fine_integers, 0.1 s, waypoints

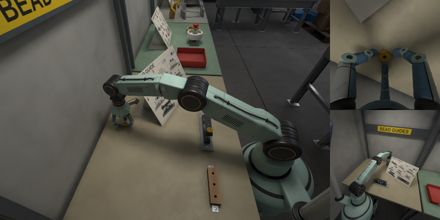R 628 -193 24, 1 0 -100, -8 100 0, 41, tips 0 -28 146, 25 14 147, -25 14 147. Base. Camera 381 372 703, 3 -70 -71, -100 -4 -1
62799,-19337,2366,-1326,31339,-67,4135,0,-2820,14613,2475,1431,14689,-2542,1443,14667,0,0,0

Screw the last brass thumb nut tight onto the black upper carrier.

62847,-19388,1708,-1464,31332,-80,4083,0,-2875,14612,2466,1431,14694,-2553,1443,14662,78,-81,3
